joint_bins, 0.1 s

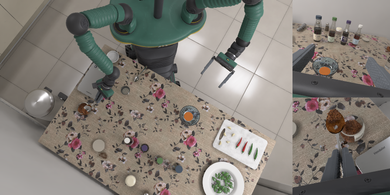R joints 59 46 45 133 61 -53 139, 434 -429 886, 30 -52 -80, -86 -51 0, 8. L joints 51 37 7 130 80 73 13, 451 230 1020, 63 -74 -25, -76 -65 -1, 110. Torso joints 654. Base. Camera 759 -187 2224, -21 4 -98, 16 99 0

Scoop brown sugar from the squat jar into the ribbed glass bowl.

128 129 127 127 126 130 125 0 128 128 128 128 128 128 128 255 128 128 128 128
